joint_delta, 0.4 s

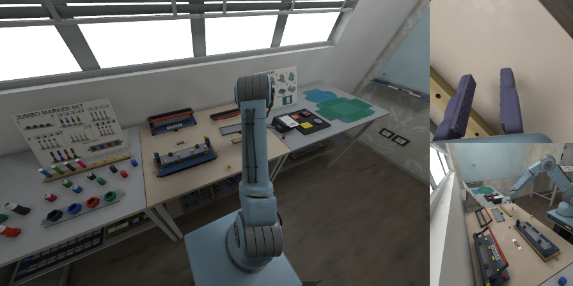R joints 19 42 -19 102 -38 45 -80, 454 -363 72, -24 -42 -87, -84 54 -4, 29. Torso joints 531. Head -23 46. Camera 14 152 670, 64 -28 -72, -40 -92 0

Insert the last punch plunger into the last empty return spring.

R319521306632304228694500 E500500
